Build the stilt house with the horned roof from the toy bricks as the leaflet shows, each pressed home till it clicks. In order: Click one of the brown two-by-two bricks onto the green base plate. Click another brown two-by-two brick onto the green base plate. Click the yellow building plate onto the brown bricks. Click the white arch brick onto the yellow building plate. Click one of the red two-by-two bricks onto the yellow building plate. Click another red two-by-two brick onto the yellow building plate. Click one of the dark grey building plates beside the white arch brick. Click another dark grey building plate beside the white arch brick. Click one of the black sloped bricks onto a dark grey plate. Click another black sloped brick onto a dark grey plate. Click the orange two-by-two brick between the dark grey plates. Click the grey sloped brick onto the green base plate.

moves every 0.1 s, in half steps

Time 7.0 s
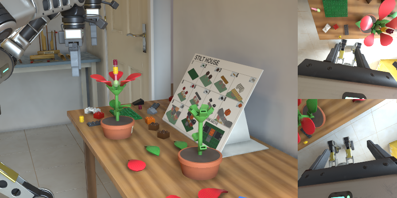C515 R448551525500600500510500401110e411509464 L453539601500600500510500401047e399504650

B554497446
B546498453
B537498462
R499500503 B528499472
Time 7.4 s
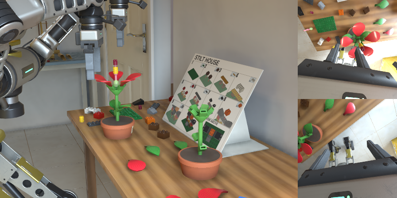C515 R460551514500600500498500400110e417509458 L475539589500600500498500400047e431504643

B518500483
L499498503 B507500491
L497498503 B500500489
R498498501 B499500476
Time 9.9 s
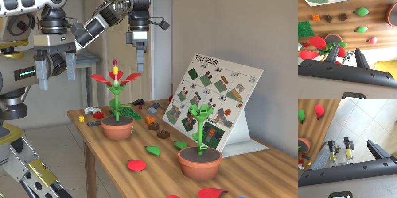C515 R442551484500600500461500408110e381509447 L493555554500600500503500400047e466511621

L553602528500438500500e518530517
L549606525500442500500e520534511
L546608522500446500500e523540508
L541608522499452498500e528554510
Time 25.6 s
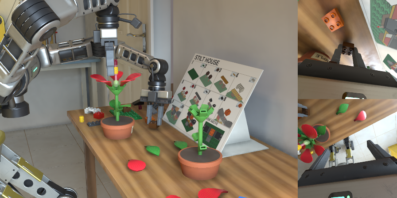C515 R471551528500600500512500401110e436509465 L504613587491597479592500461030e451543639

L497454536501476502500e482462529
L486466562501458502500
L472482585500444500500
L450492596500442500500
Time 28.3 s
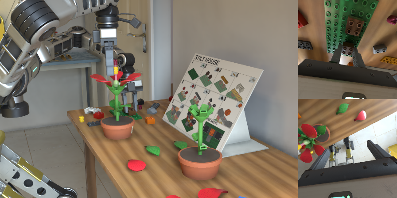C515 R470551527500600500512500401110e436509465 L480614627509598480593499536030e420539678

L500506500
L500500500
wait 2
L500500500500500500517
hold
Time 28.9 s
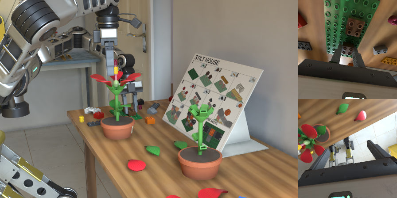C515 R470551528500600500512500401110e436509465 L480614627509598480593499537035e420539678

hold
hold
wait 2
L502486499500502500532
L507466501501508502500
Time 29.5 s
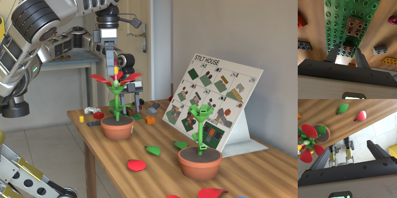C515 R471551528500600500512500401110e436509465 L480613627509598480593499536052e420539678

L525440509506526504500
L549424519512546504500
L570424523518566501500
L580436528522578502500
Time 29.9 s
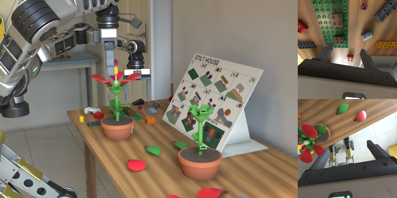C515 R470551528500600500512500401110e436509465 L488601629502599484599500513079e426534672

L587444529525582498500e565480426
L590444530523584493500e557482427
L593444531523584488500
L595452531520582485500
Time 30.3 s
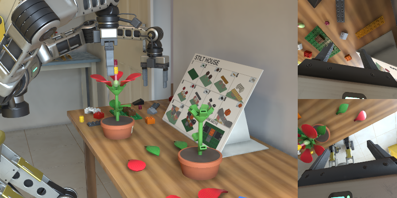C515 R470551528500600500512500401110e436509465 L509587636502600502585500448079e439531657

L591474528517578484500
L584504526515572483500
L567548520511558485500
L550586516508542488500
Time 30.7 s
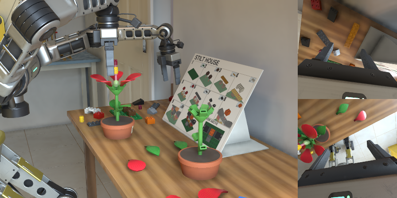C515 R470551528500600500512500401110e436509465 L526587641515599508549500413079e446536647

L533608512505526491500
L522608506503516492500
L512582504502510495500
L505552502
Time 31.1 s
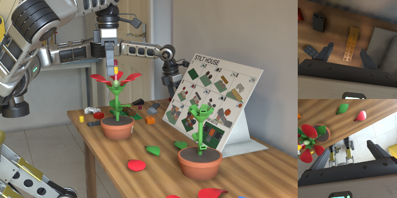C515 R471551528500600500512500401110e436509465 L531608642520598508535500406079e448547647

L503522501
L500508500
hold
hold
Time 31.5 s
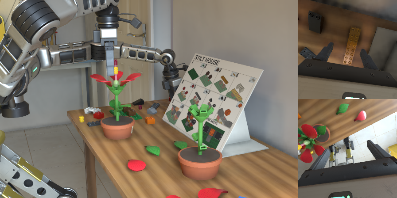C515 R470551528500600500512500401110e436509465 L531611642521597508535500406079e448549647

hold
L500512500
L500524500
L498532501
L498528501
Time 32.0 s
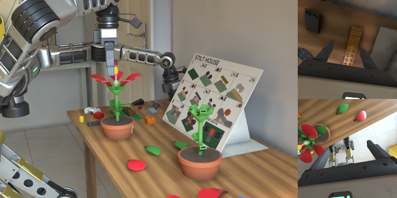C515 R471551528500600500512500401110e436509465 L531615642521597508535500406079e448551647

L500518500
hold
hold
L500500500500500500460
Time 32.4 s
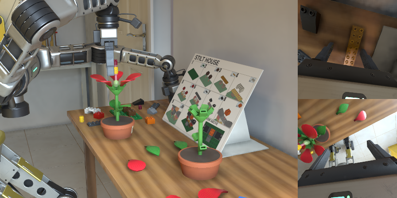C515 R470551528500600500512500401110e436509465 L531618642521597508535500406079e449552647

L500500500500500500460
L500500500500500500460
L500500500500500500460
hold
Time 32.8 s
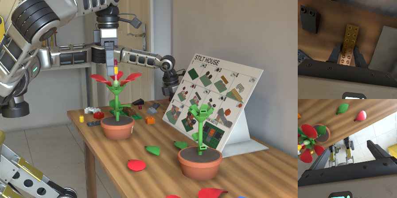C515 R470551528500600500512500401110e436509465 L531618642521597508535500406039e449552647

hold
hold
hold
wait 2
L500486500
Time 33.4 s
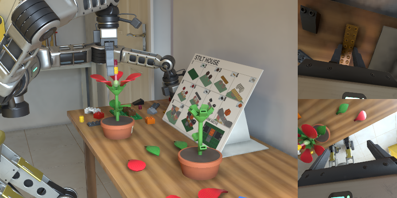C515 R471551528500600500512500401110e436509465 L531617642521597508535500406031e449552647

L498468501500498500500
L494438500500494500500
L487414499500488500500
L475404497500480500500e482438518
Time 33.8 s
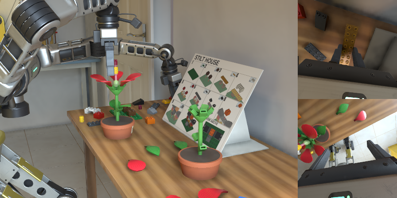C515 R471551528500600500512500401110e436509465 L529606643521597509539500408031e447545649

L463412494500468500500e476436521
L442440491500450500500e467442531
L424468488498434501500e466450533
L411496489499424503500
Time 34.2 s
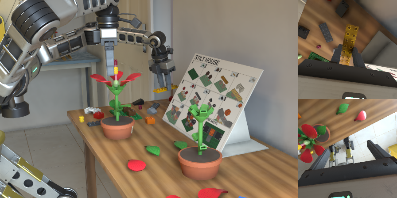C515 R470551528500600500512500401110e436509465 L516592640516597516573500432031e440533656

L408514486499420503500
L405524485501420502500
L405524485500418500500
L405526485500418500500
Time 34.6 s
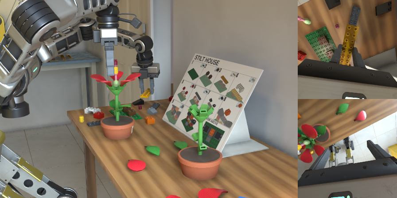C515 R470551528500600500512500401110e436509465 L498596638506597522597500476031e434528662

L409530483498420501500
L416540485499426503500e482498518
L427548486498438501500e490512517
L455546490500460500500e496526517
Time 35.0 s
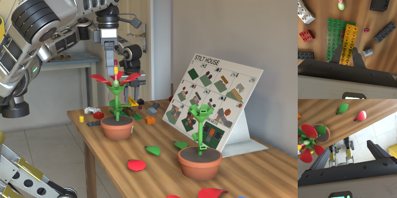C515 R470551528500600500512500401110e436509465 L479605634493597521595500532031e430529666

L481536495500482500500e504526509
L495520498e503514503
hold
L501500502500500500500
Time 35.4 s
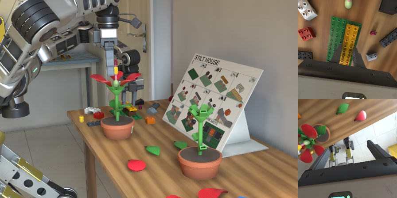C515 R470551528500600500512500401110e436510465 L477609634492597521593500536031e430532667

hold
hold
hold
L500506500
L500510500
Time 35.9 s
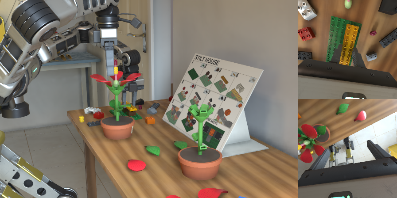C515 R470551528500600500512500401110e436510465 L478609634492597521593500536031e430532667

L500512500
L500510500
L500514500
L498520501
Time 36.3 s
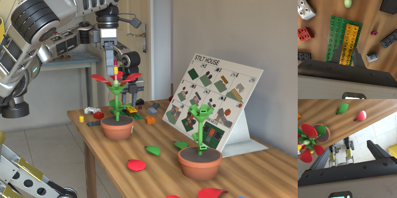C515 R470551527500600500512500401110e436510465 L478610634492597521593500536031e431533667

L498526501
L499530503
hold
hold
L498514501
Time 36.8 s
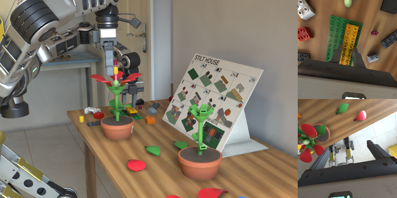C515 R470551527500600500512500401110e436510465 L478611634492597522593499536031e431533667

L498504501
L498502501
hold
hold
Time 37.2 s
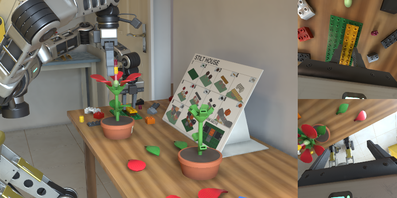C515 R470551527500600500512500401110e436510465 L478611634492597522593500536031e431533667

hold
L499502498498500501516
hold
hold
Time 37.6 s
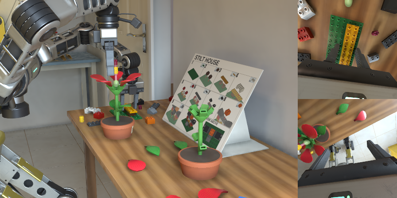C515 R471551528500600500512500401110e436510465 L477611634492597521593500536047e431534667

hold
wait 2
L498488501500498500500
L493474503500496500500
L472462505497486497500
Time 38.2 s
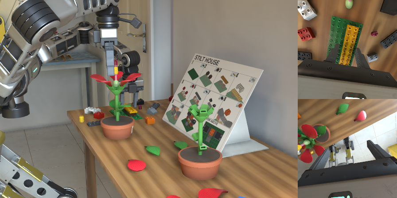C515 R471551528500600500512500401110e436510465 L477609634492597521593500537047e430533668

L445458509491472495500
L417466514489458494500
L396482516486448493500
L386496518485442489500
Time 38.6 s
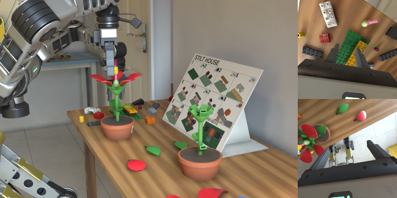C515 R471551528500600500512500401110e436510465 L461602637492599511579500562047e414532680

L389506519487442488500
L404520518489450489500
L422530516493460492500
L453532511496474495500
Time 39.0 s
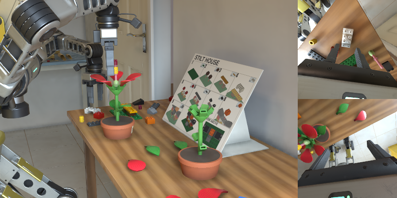C515 R470551528500600500512500401110e436510465 L442605640498600501554500584047e389545690

L480528504499488498500
L496518500
hold
hold
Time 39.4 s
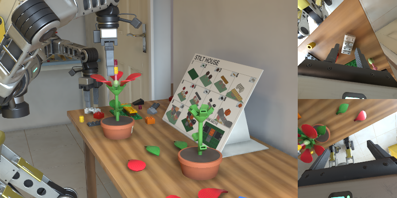C515 R470551528500600500512500401110e436510465 L438609641500600500547500588047e386548691

hold
L501514502
L499528503
L499534503
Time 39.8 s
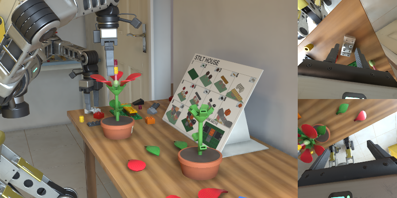C515 R470551528500600500512500401110e436510465 L438613642500600500547500588047e386549691

L499532503e503516501
L501520502
hold
hold
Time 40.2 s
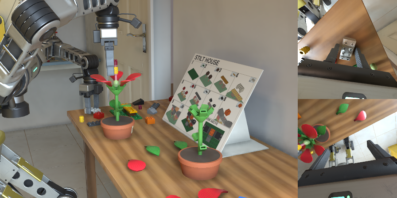C515 R470551528500600500512500401110e436509465 L438617642500600500547500588047e386551691

L500500500500500500460
L499500498500500500460
L500500500500500500460
L500500500500500500490
L500500500500500500490
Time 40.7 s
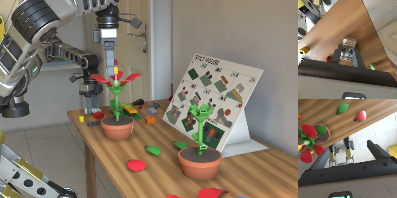C515 R470551528500600500512500401110e436509465 L438617642500600500547500588031e386551691

L500500500500500500490
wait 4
L502488499500502500500
L507472497500504500500
L530456494500516500500
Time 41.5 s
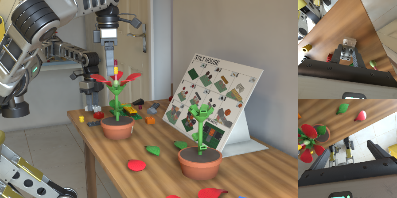C515 R470551528500600500512500401110e436509465 L439613641500600500549500587031e387550691

L556448490500528500500
L583452486500542500500
L601462483500552500500
L610472479500556500500e596454461
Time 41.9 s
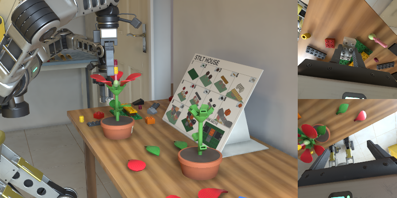C515 R470551528500600500512500401110e436509465 L457603638499600500575501567031e402542687

L610480479499556498500
L598496482499550498500
L578512485499540498500
L546522492501524497500
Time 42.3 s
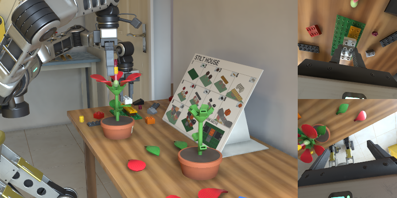C515 R471551528500600500512500401110e436509465 L475603635499600500591501541031e419538679

L521524498501510497500
L505518502500504500500
hold
hold
hold
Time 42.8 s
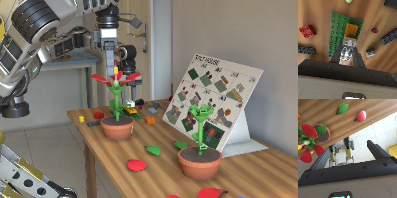C515 R470551528500600500512500401110e436509465 L478606634500600500593500536031e421539677

hold
L500504500
L500508500
L498510501500498500500
L498510501
